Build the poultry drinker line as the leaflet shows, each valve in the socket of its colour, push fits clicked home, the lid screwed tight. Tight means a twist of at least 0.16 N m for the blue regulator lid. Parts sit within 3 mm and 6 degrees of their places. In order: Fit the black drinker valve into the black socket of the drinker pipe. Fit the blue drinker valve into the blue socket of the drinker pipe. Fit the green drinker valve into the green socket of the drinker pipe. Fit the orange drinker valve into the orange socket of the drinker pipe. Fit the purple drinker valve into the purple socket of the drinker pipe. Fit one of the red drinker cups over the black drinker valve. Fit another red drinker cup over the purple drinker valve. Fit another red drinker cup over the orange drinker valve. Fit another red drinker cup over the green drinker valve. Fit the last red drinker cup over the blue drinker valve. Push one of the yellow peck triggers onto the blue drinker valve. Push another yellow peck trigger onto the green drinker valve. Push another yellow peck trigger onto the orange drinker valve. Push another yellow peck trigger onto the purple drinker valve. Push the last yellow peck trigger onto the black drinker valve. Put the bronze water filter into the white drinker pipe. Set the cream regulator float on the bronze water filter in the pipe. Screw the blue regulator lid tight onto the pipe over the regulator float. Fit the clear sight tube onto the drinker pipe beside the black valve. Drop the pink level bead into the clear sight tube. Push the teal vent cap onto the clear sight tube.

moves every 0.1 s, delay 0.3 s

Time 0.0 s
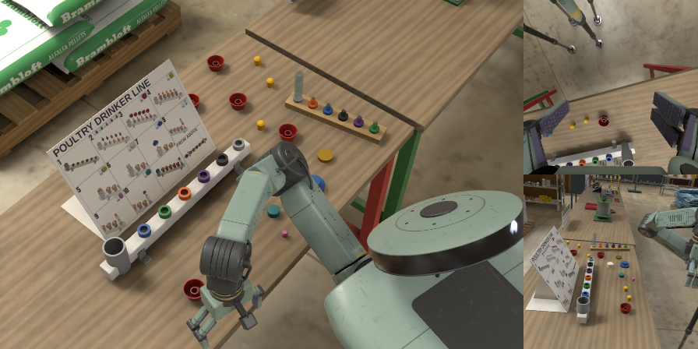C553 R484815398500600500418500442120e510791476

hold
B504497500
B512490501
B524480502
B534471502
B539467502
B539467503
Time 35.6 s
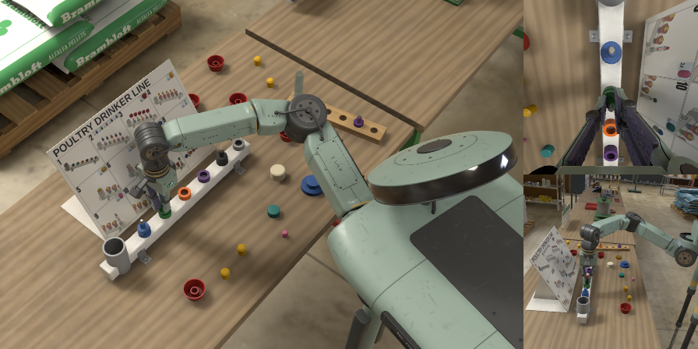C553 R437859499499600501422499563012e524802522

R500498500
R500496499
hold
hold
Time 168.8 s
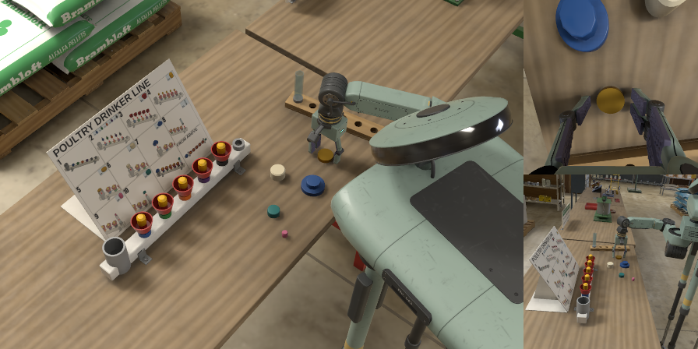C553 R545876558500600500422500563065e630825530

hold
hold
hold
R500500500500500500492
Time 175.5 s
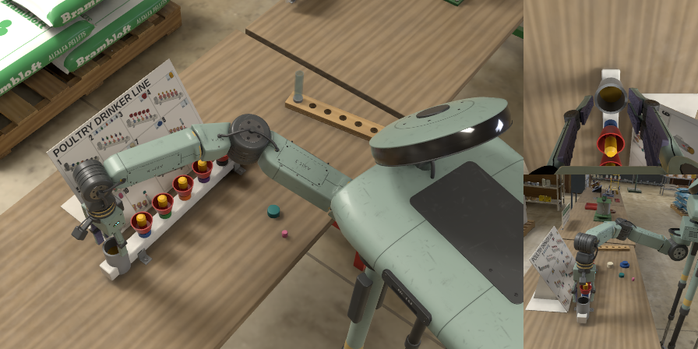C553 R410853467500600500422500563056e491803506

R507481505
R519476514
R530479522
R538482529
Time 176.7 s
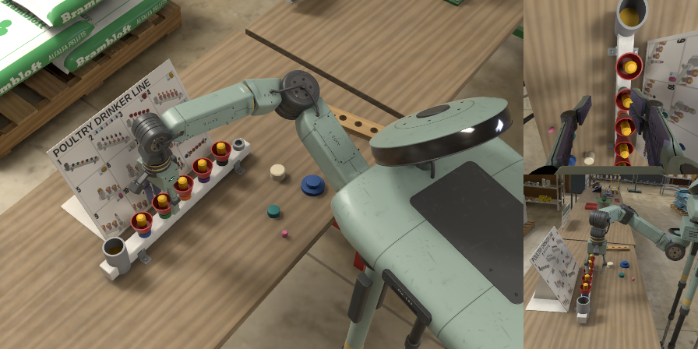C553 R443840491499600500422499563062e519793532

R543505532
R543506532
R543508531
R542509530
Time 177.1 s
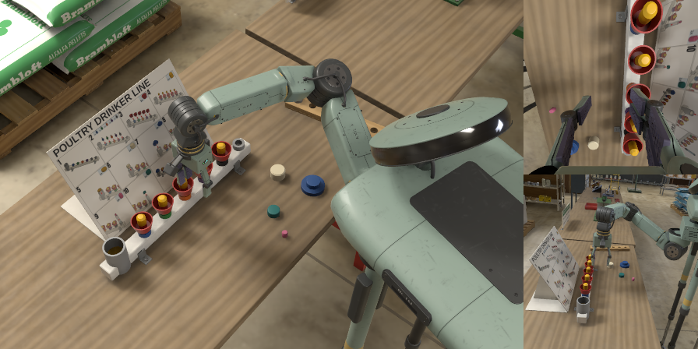C553 R461841504499600500422499563063e539793543

R542510531
R542512531
R540514529
R539516528
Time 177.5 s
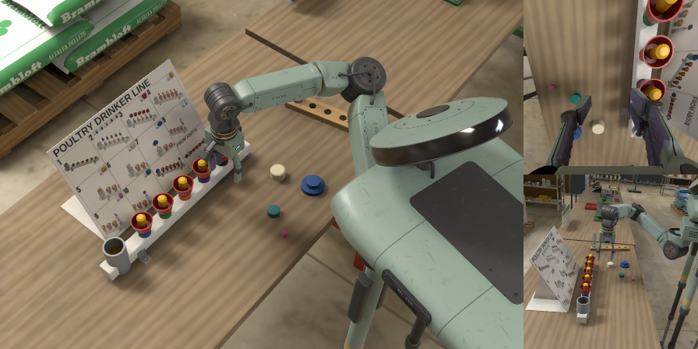C553 R479844518499600500422499563063e560798549

R540519529
R537523527
R533527524
R524529518
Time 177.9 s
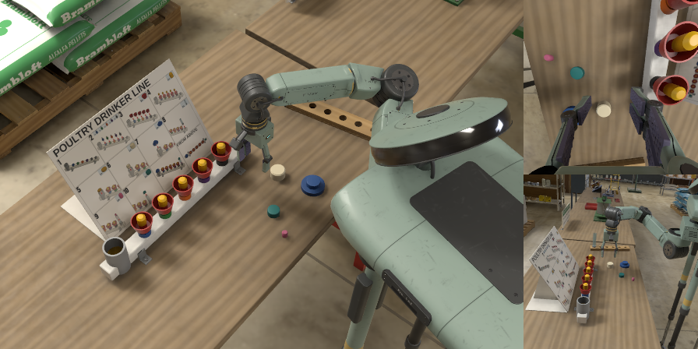C553 R497851531500600500422500563063e582805551

R515527511
R508522505
R503515502
R500508500
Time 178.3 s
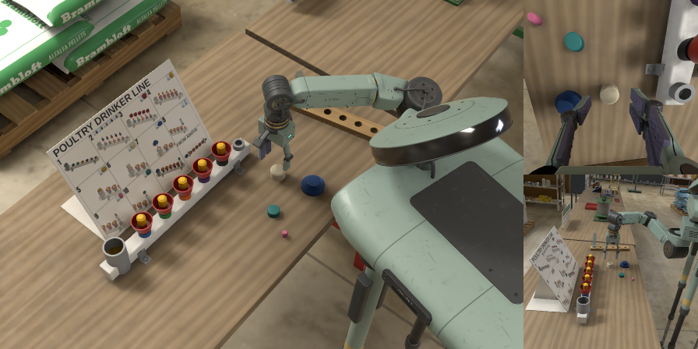C553 R509863540500600500422500563063e598814549

hold
hold
hold
R500506500
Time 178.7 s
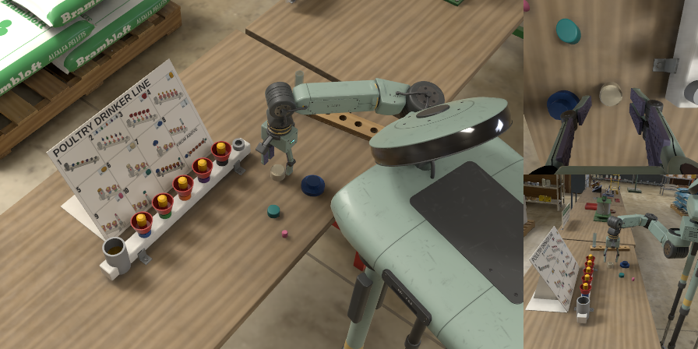C553 R511868541500600500422500563063e600818548

R500513500
R500513499
R500510500
R500505500
hold
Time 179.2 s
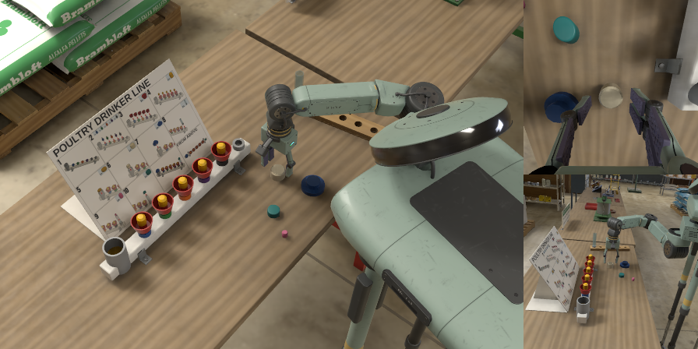C553 R511871541500600500422500563063e600819549

hold
R500500500500500500473
hold
hold
hold
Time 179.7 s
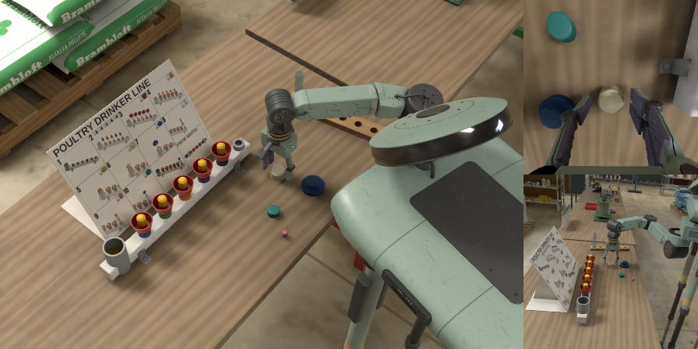C553 R511874541500600500422500563062e600820549

hold
hold
hold
hold
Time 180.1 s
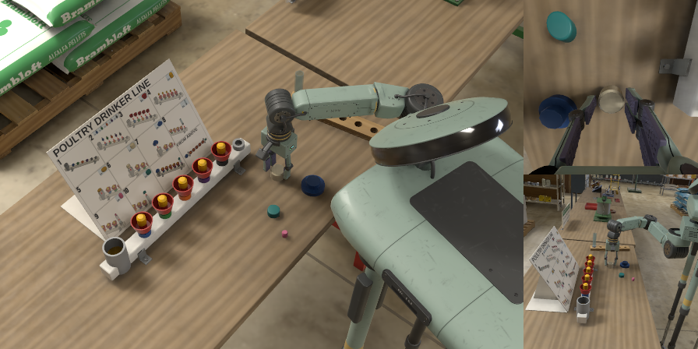C553 R511874541500600500422500563043e600820549

R500500500500500500492
hold
hold
hold
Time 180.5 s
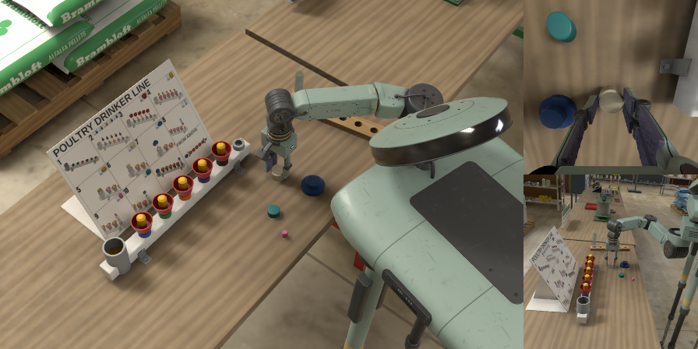C553 R511874541500600500422500563040e600820549

R500500500500500500504
hold
hold
R498489499
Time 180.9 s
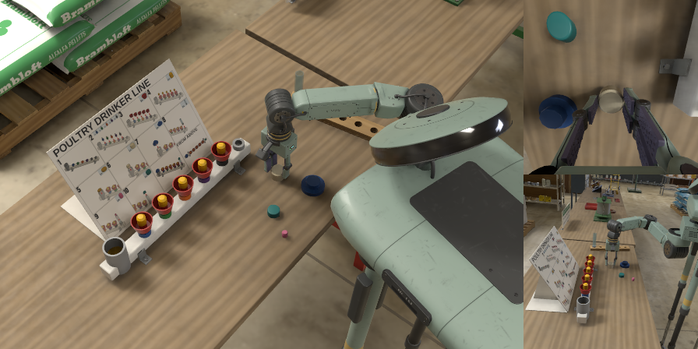C553 R511874541500600500422500563040e600820549

R495479497
R486472490
R475469482
R467469476
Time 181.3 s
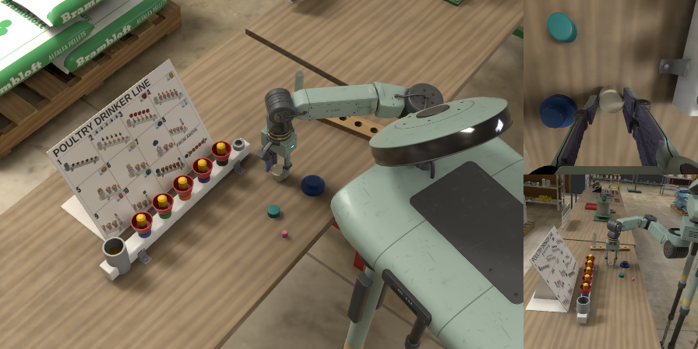C553 R510872541500600500422500563040e600819549

R463473473
R462478472
R460480471
R459481471
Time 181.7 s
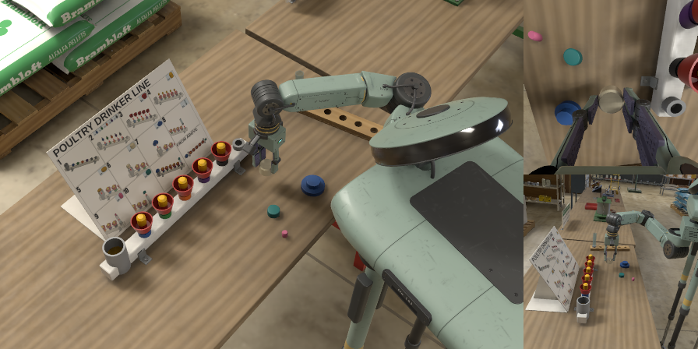C553 R501859534500600500422500563040e588811551

R459482471
R460484471
R459485469
R459487470
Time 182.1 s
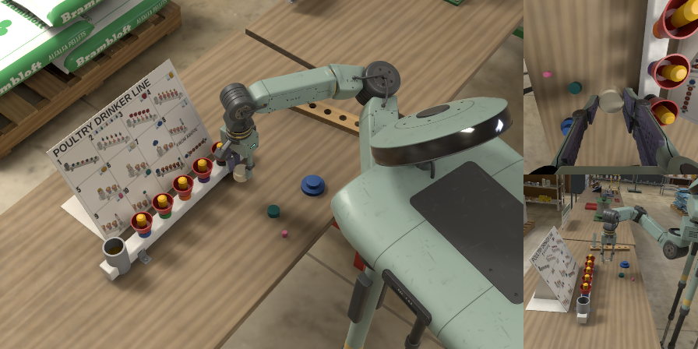C553 R484850521501600500422501563040e567802551

R459488471
R458488470
R458490470
R458491470
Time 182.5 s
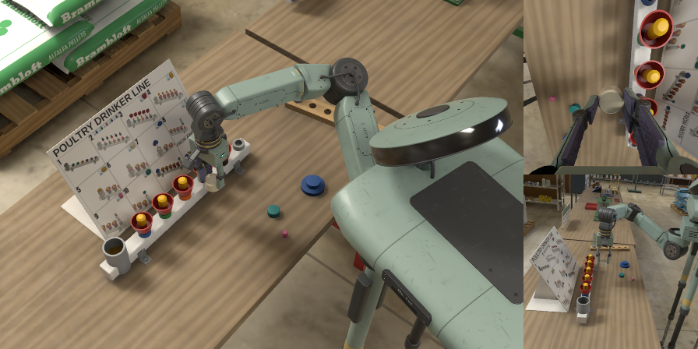C553 R466843508501600500422501563040e546796546

R457492470
R457493470
R457494470
R457497469
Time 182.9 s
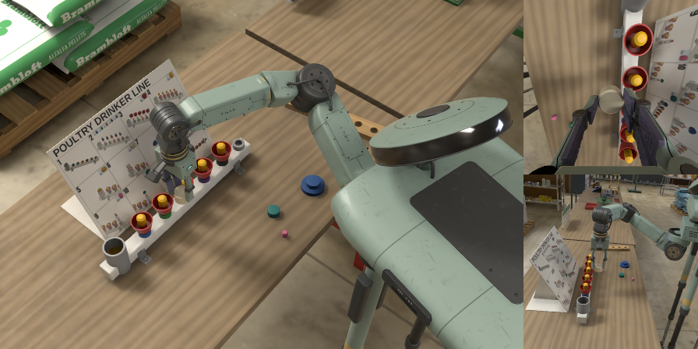C553 R448839495501600500422501563040e526793536

R457499469
R458503471
R461508473
R467514478
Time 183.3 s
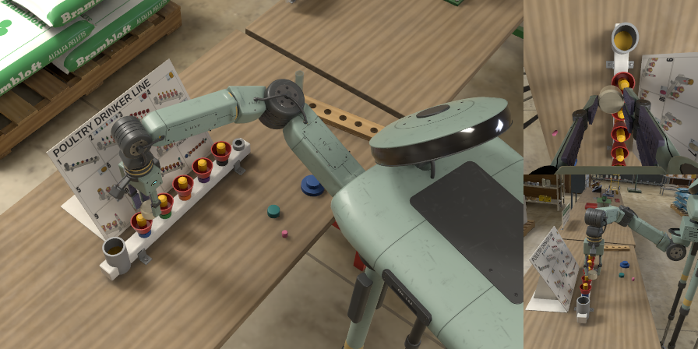C553 R430836481501600500422501563040e508792522

R476519484
R487519493
R495515498
R499508501
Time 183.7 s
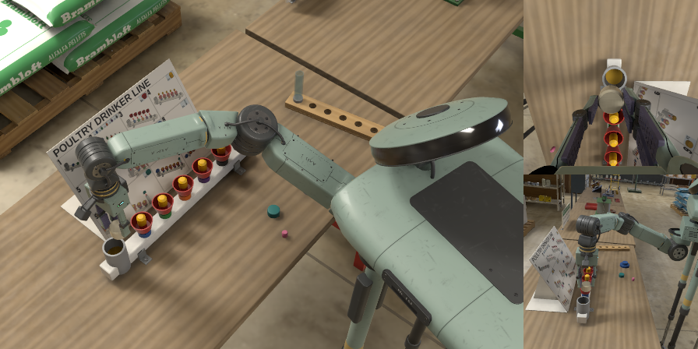C553 R414839469501600500422501563040e493796505

hold
hold
hold
R500505500
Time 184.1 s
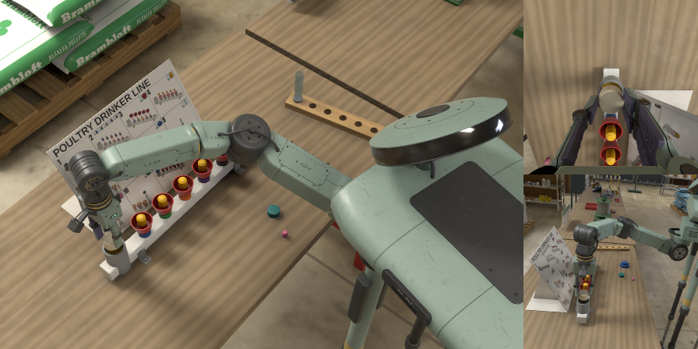C553 R410845466500600500422500563040e491800503

R500510500
R500512500
R500509500
R500508500
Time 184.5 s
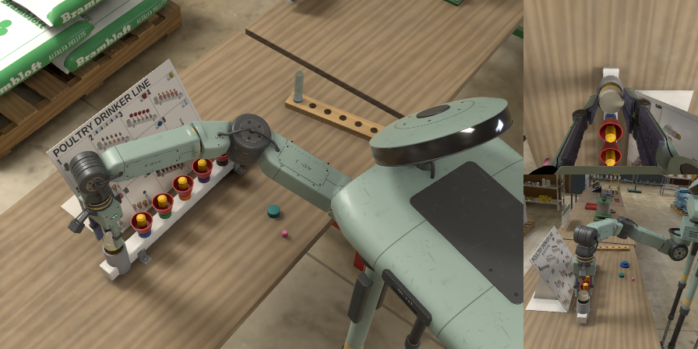C553 R410846467500600500422500563040e491800503

R500508500
R500508500
R500507501
hold
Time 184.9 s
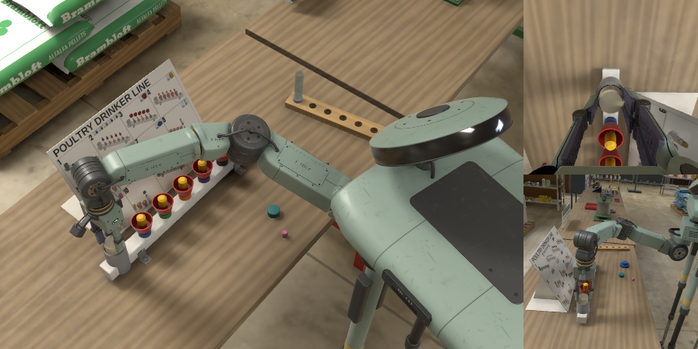C553 R410850467500600500422500563040e491802505

R500501500
hold
hold
R500500500500500500513
